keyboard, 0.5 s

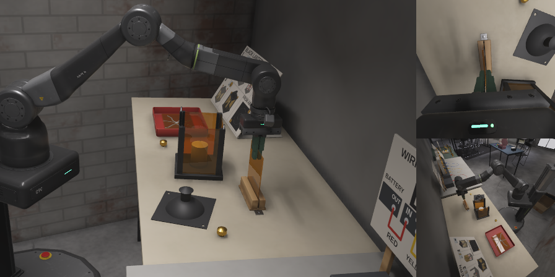R 186 590 1198, 1 100 0, -98 1 -19, 3. Base. Camera 738, 3 42 91, 100 -8 0

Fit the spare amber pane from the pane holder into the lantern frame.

> r29 x3
